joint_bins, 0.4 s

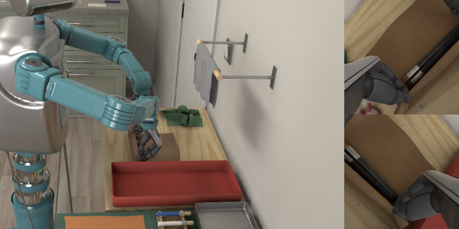R joints 87 33 -105 100 73 -70 68, 427 -131 35, -53 -3 -85, 85 5 -53, 0, tips 14 40 126, 19 52 126, 5 49 126. L joints 75 22 -89 95 64 -83 73, 419 52 36, -52 2 -85, -85 3 52, 0, tips 12 -40 126, 17 -52 126, 3 -50 125. Torso joints 321. Base. Camera 262 -1662 1019, 15 87 -46, 99 -14 8

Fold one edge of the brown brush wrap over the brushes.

128 128 128 127 128 128 127 1 128 128 128 128 128 128 128 128 128 128 127 128 127 127 128 128 0 128 128 128 128 128 128 128 128 128 128 128 128 128
